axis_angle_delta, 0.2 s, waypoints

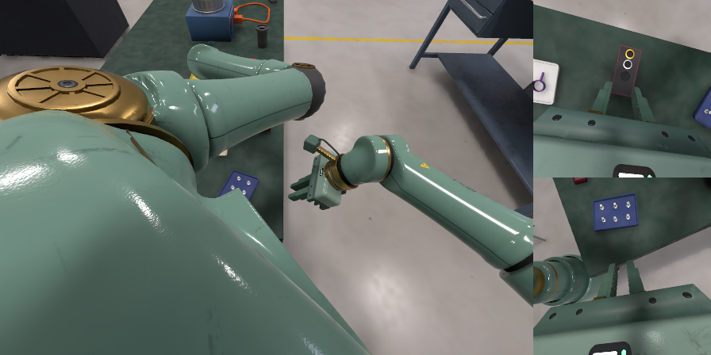R 320 208 74, -36 45 -82, 78 62 -1, 18. L 380 507 37, 32 -28 -91, -64 -77 1, 35. Camera 119 55 531, 32 42 -85, 80 -60 0

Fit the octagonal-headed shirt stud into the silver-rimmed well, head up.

right position: -3.5 4.9 -0.8; rotation: 0.47 0.30 -0.83 14.8
left position: -2.0 -4.0 3.9; rotation: 0.03 0.00 -1.00 8.6; gripper: 0.0
